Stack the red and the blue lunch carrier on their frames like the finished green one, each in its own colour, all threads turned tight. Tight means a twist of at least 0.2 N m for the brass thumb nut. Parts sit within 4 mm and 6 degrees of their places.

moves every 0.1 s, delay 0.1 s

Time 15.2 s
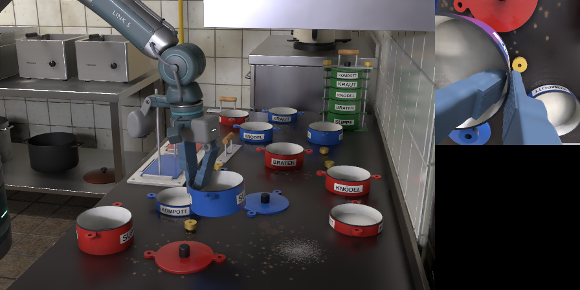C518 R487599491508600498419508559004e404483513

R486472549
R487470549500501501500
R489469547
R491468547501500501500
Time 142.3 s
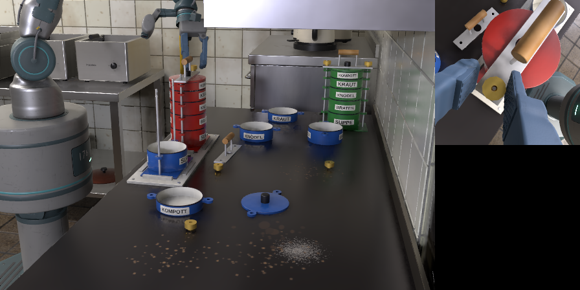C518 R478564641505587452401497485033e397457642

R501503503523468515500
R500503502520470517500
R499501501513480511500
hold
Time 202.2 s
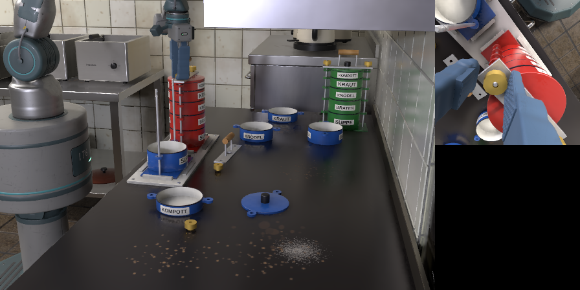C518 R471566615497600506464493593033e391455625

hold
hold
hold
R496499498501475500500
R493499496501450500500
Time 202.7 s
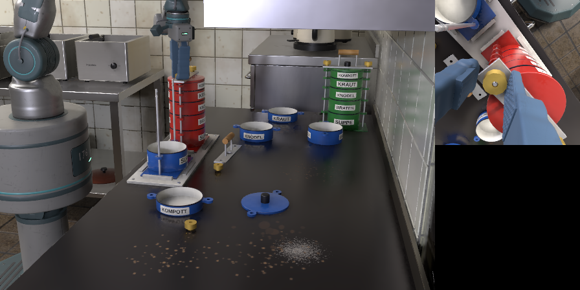C518 R471566615496600506461493592033e391455625

R493499494500438500500
R495499494500438500500
R496499493500438500500
R498499492500438500500
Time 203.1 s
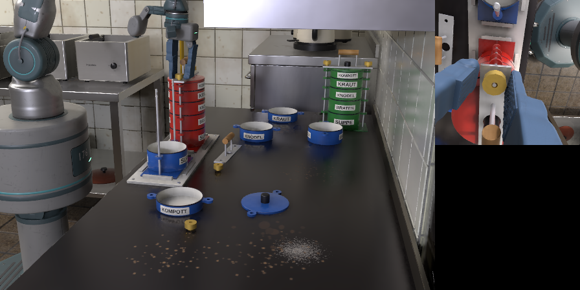C518 R468566613493600502405492530033e392455624

R500499492499437500500
R503499494499441500485
R502499496500462500500
R501499498
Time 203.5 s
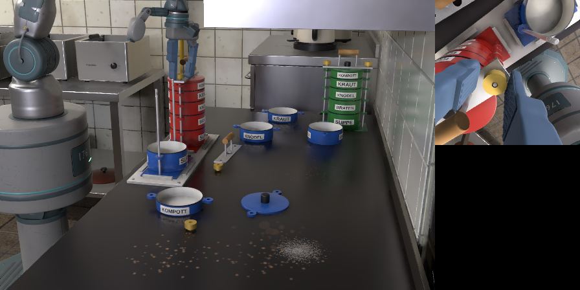C518 R469566610493600496414492449026e392455625

hold
R498499500499505499500
R498499502499525499500
R497499504500548500490
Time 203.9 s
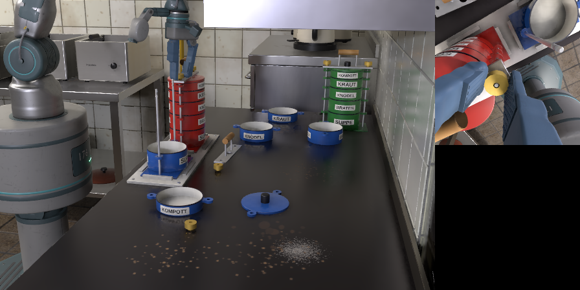C518 R469566610494600496415492449024e392455625

R497499506500561500500
R499499506501563500500
R500499506501563500500
R502498506501563500500
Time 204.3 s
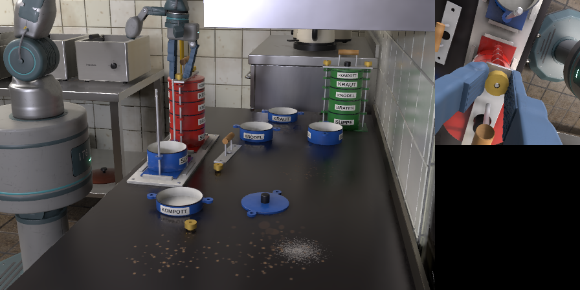C518 R469566612493600501405493529023e392455625

R503498505500563500500
R504498504500559500510
R502498503501538500500
R499498502501511500500
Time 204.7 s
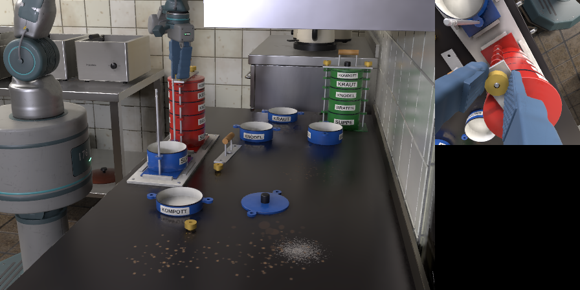C518 R471566614496600505458494591023e392455624

R496499500500478500500
R494499497500452500500
R494499495500440500500
R495499493500437500500
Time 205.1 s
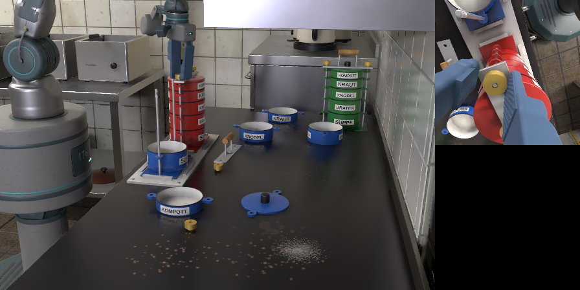C518 R469566614494600504427493568033e391455624

R496499493500437500500
R497499493500437500500
R500499493500438500500
R502499493500442500485
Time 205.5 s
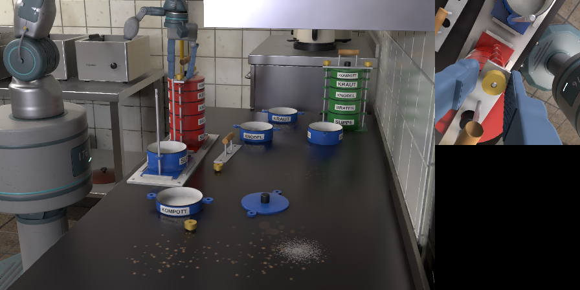C518 R468566611492600499401492486033e391455625

R503499496500463500500
R501499499499485500500
hold
hold
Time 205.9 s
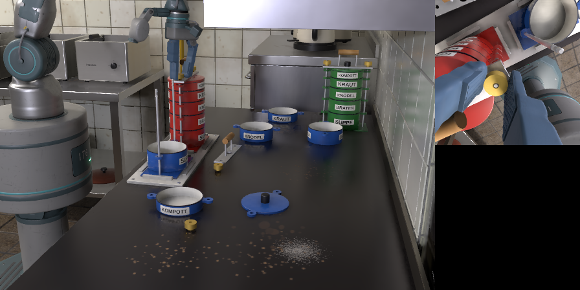C518 R469566609493600495417492445024e392455625

hold
R498498500500504500500
R497498502500525500490
R497498505500548499500
R497499506500561500500
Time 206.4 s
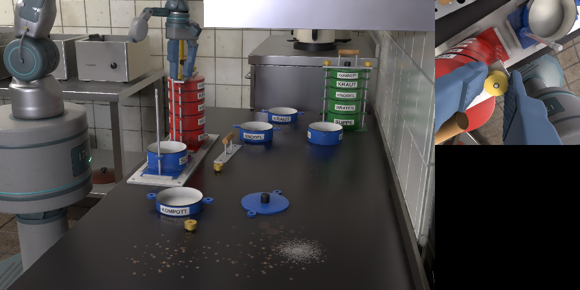C518 R469566610493600496411492456024e392455625

R498499507501563500500
R500499507501563500500
R502498506501563500500
R503498505500562500500
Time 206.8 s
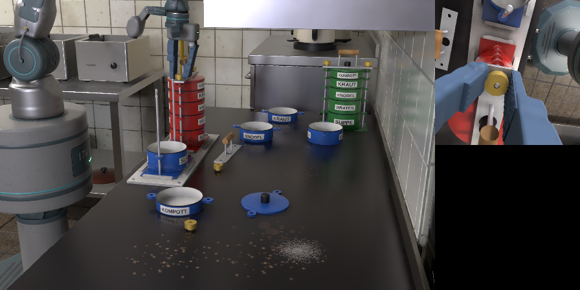C518 R469566613493600502409493540023e392455625

R504498504500558499510
R502498503500538499500
R500498502501511499500
R496498500501477500500
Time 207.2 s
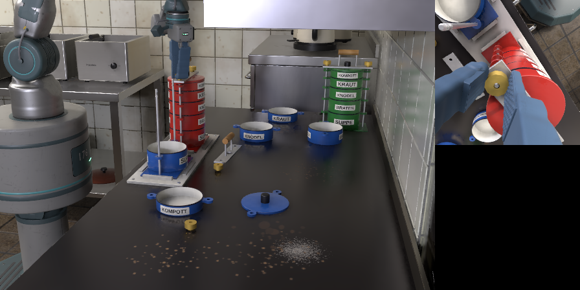C518 R471566614497600505462494592024e391455624

R494499497500452500500
R493499495500440500500
R494499494500438500500
R496499493500437500500
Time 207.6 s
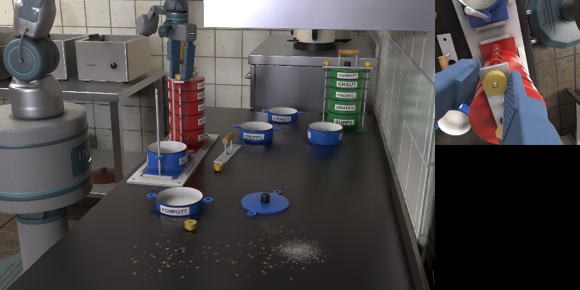C518 R469566613494600504420493560033e391455624

R498499492500437500500
R501499492499437500500
R503499493499442500485
R502499497499463500500
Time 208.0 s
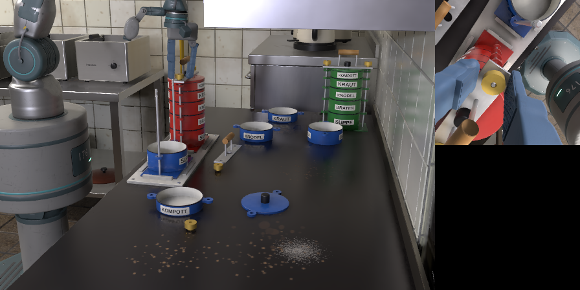C518 R468566610493600498403492475033e391455625

R500499499500485500500
hold
R498499500500505500500
R497499502500526500500
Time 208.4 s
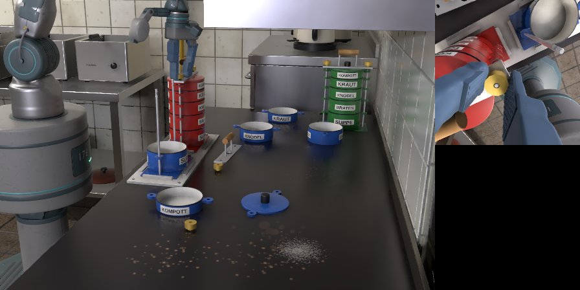C518 R469566610493600496418492444023e392455625

R496499504500548500492
R497498506500561500500
R498498507500564500500
R500498507500564500500
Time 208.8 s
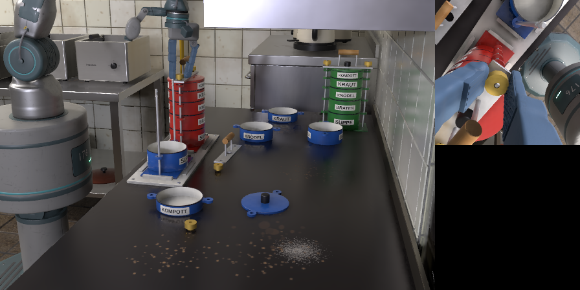C518 R469566611493600499400493496023e392455625

R501498506500563500500
R503498505501563500500
R504498504501558500510
R502498503501538500500
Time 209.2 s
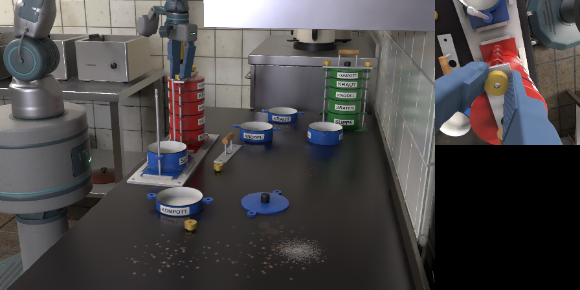C518 R470566614495600504435493576023e392455624

R499498502500511500500
R496498500500478500500
R494499498500452500500
R494499495501439500500
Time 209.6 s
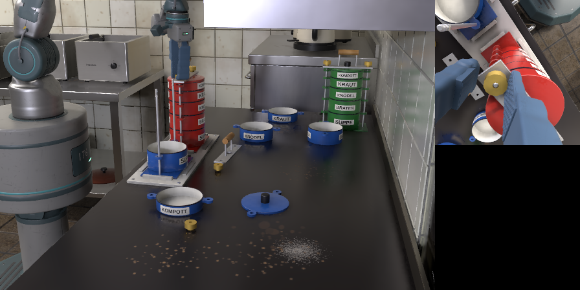C518 R470566614496600505452493588033e391455625

R495499493501437500500
R496499492500438500500
R498499492500438500500
R500499493500437500500
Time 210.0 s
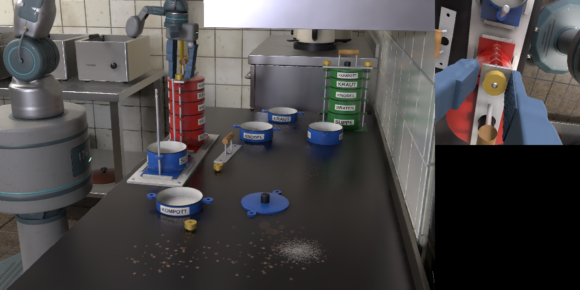C518 R468566612492600501402492520033e391455624

R502499494500441500485
R502499496499462499500
hold
hold
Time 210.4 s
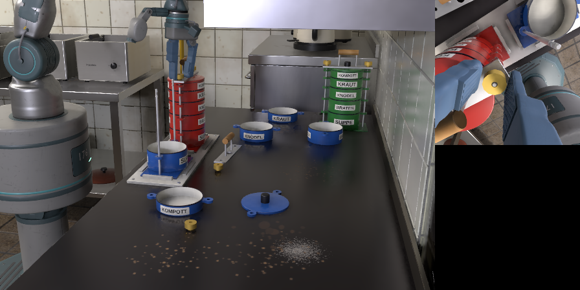C518 R469566609493600496416492446025e392455625

R498499500500505500500
R497499502500525500500
R496498505500548500490
R497498506500561500500
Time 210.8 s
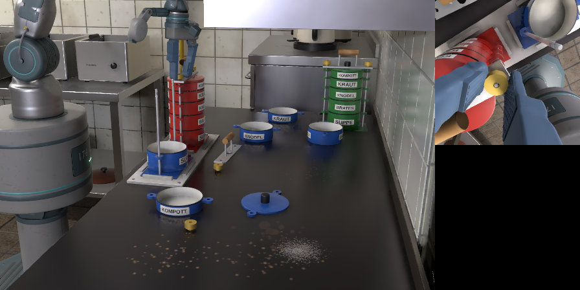C518 R469566610494600497411493456024e392455625

R498498507500563500500
R500498506501563500500
R502498506501563500500
R503498505501564500500
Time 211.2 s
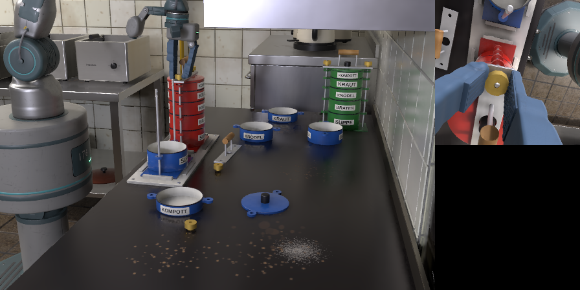C518 R469566613493600502408493539023e392455625

R504498504500560500510
R502498503500538500500
R500498503501515500500
R499498502501503499500
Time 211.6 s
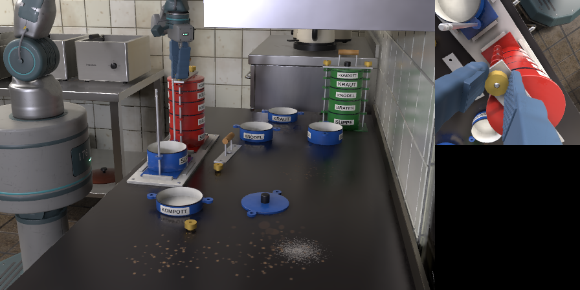C518 R470566614496600505461494592024e391455624

hold
hold
hold
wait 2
R496499498500475500500
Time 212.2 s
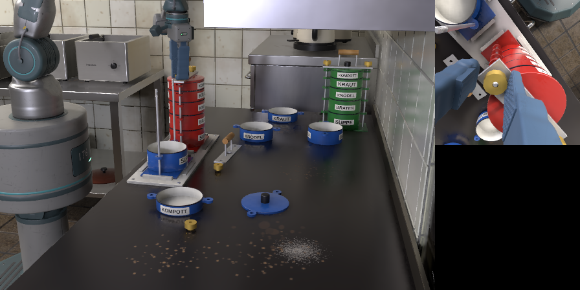C518 R470566615497600506464493593033e391454624

R494499496500450500500
R493499495500438500500
R495499494500438500500
R496500493499438500500
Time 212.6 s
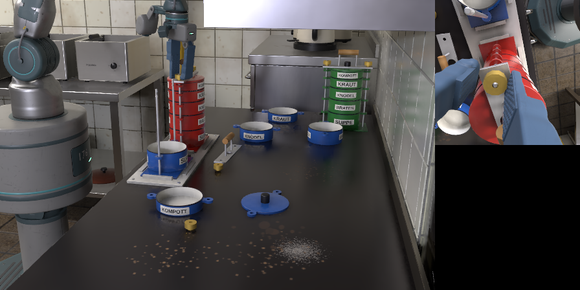C518 R469566613494600504420493560033e391455624

R498500492499438500500
R500499493499437500500
R503499494500441500485
R503499496500462500500
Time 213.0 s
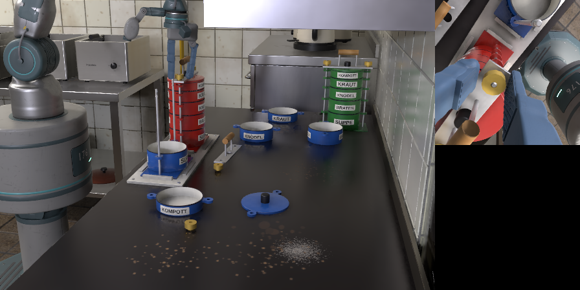C518 R468566610493600498403492475033e391455625

R501499499500490500500
R499499502499523500500
R498499505499548500500
R498499507500560500500
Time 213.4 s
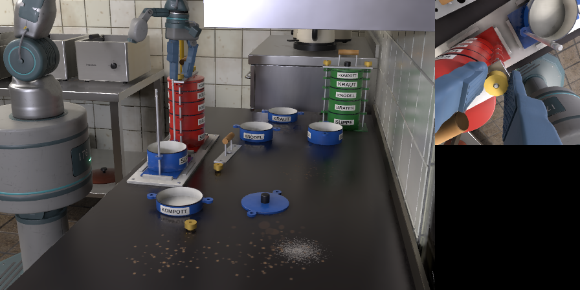C518 R469566610493600497411492456024e392455625

R499499507500563500491
R501498507500563500500
R503498507500563500500
R504498506500562499500
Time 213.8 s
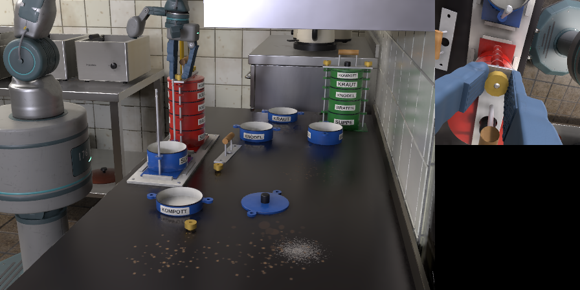C518 R469566612493600502409492540023e392455624

R505498505500558499510
R503498504500538499500
R500498503501511499500
R497498500501477499500
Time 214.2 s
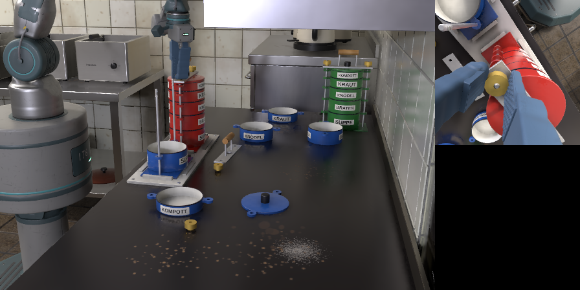C518 R471566614496600505462493592025e392455624

R494499497500452500500
R493499495500439500500
R494499493500437500500
R496499492500437500500
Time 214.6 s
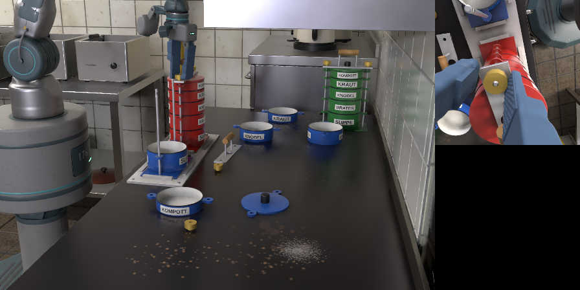C518 R469566614494600504420493560033e392455625

R498499492500438500500
R500499493500438500500
R502499494499442500485
R502499496499462500500
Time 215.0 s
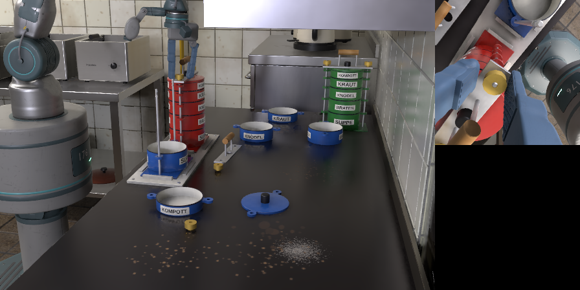C518 R469566610493600499403492475033e392455625

hold
R500499499500498500500
R498499500500504500500
R497499502500525499491
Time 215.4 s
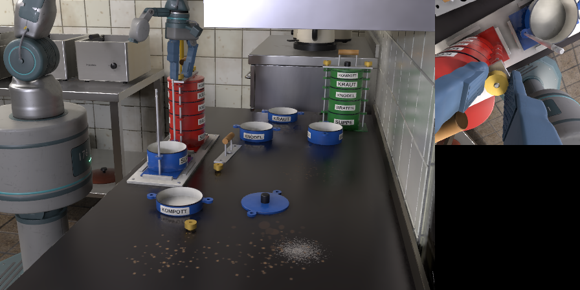C518 R469566610493600496417492444023e392455625

R497499505500549499500
R497499506500561500500
R499499507500563500500
R500499507500563500500
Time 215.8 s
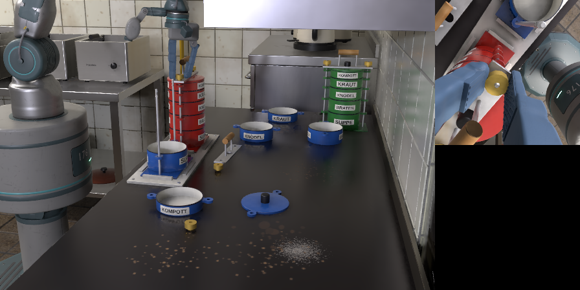C518 R469566611493600499400493497023e392455625

R502499506501563500500
R504499505501562500500
R504499505501558500510
R503499504500538500500
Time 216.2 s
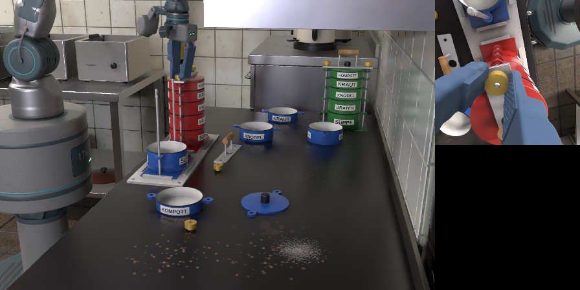C518 R470566614495600504435493576023e392455624

R500499503500511500500
R496498500501477500500
R493498497501452500500
R493499494500440500500
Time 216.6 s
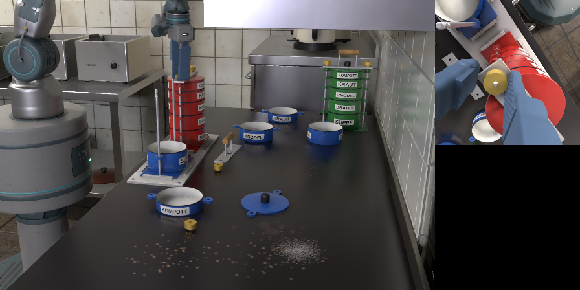C518 R470566615496600505452493587033e392455624

R495499493500437500500
R496499493500437500500
R498499492500438500500
R500499493500438500500
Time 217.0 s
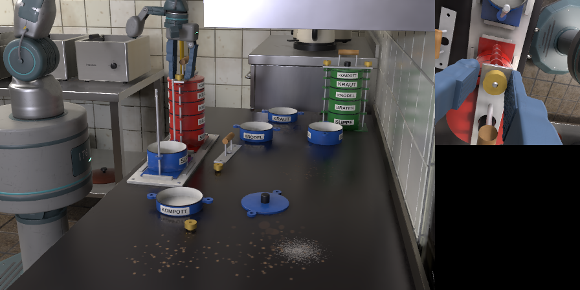C518 R468566612492600501402492519033e392455624

R503499493500442500485
R502499496499462500500
R501499499499485500500
hold
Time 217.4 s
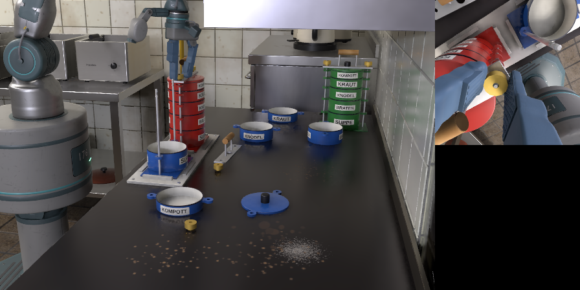C518 R469566609493600496416492447024e392455625

R498499500500505500500
R497499502500525499500
R496499505500548499492
R497498506500561500500
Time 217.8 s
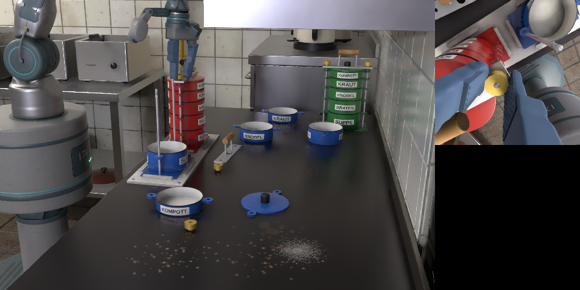C518 R469566610493600496411492456023e392455625

R499498507501563501500
R500498507501563500500
R502498506500563500500
R503498505500562500500
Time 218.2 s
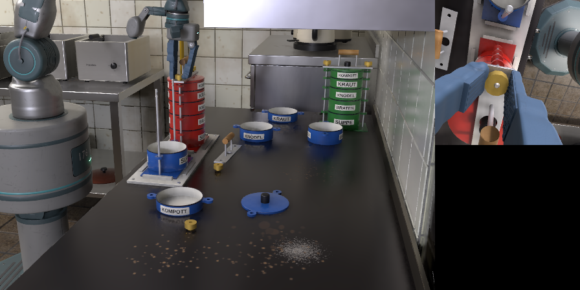C518 R469566612493600502409493540023e392455624

R504498505501558500510
R503498504501538499500
R500498502500511499500
R496498500500478500500
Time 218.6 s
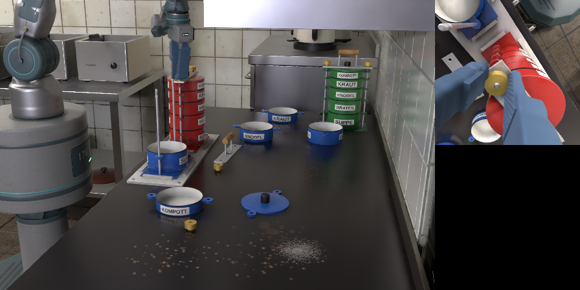C518 R471566614496600506461493592025e391455624

R494499497500452500500
R494499495501440500500
R494499494500437500500
R496499492500437500500
